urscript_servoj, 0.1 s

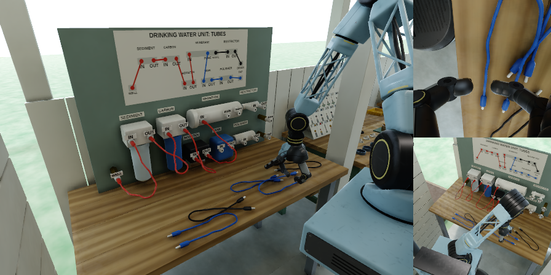R joints 56 38 34 136 -70 25 47, 446 -216 54, -1 -7 -100, 99 -15 0, 26, tips 0 -26 158, 30 123 158, 0 23 160, -30 125 157. Torso joints 535. Base. Camera 8 627 636, 71 -58 -39, -64 -76 -3
servoj([0.9860, 0.6554, 0.5853, 2.3805, -1.2144, 0.4426, 0.8180])
rq_move(212)
set_thumb([0.000, -0.026, 0.158])
set_index([0.030, 0.123, 0.158])
set_middle([0.000, 0.023, 0.160])
set_ring([-0.030, 0.125, 0.157])
set_torso([0.535])
set_base([0.000, 0.000, 0.0000])

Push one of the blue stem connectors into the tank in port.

servoj([1.0186, 0.6628, 0.5926, 2.3312, -1.1475, 0.4740, 0.7721])
set_index([0.030, 0.125, 0.157])
set_middle([0.000, 0.024, 0.160])
set_base([0.000, 0.000, -0.0002])
